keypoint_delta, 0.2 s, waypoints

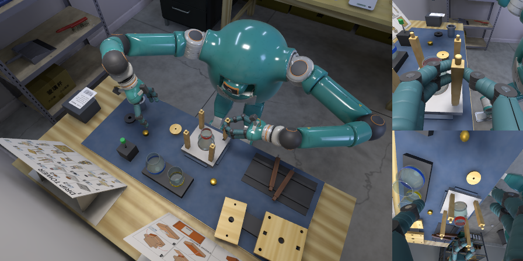R -192 710 533, 25 97 -4, 15 0 99, 100, tips 0 -59 145, 12 58 147, -12 58 147. L 107 774 516, -79 34 50, 53 -1 84, 11, tips 0 14 144, 12 -14 146, -12 -14 146. Base. Camera 943, -2 85 53, 100 3 0

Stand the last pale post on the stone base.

R500500500499500496500500505t500500500i500500500m500501500 L500501500493501492505500510t500473485i500525488m500525488 B500500500
